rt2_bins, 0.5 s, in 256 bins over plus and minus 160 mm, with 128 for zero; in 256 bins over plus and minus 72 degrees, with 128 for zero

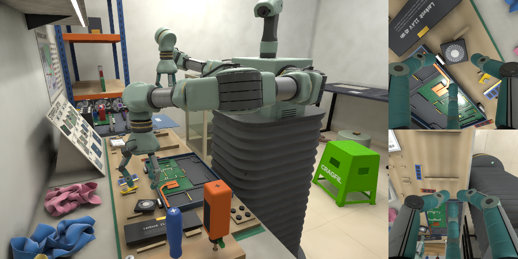R 349 -290 275, 0 0 -100, -87 50 0, 14, tips 0 -15 147, 13 8 147, -13 7 146. L 561 148 104, 4 12 -99, 99 -13 2, 63, tips 0 40 147, 34 -20 147, -34 -20 146. Base. Camera 657 737 467, -37 -87 -33, -92 40 0

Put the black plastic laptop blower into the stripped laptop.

0 128 128 128 128 128 128 230 128 128 128 128 128 128 128 128 128 129 133 86 132 127 127 141 128 128 128 128 128 128 128 128 128 128 128 128
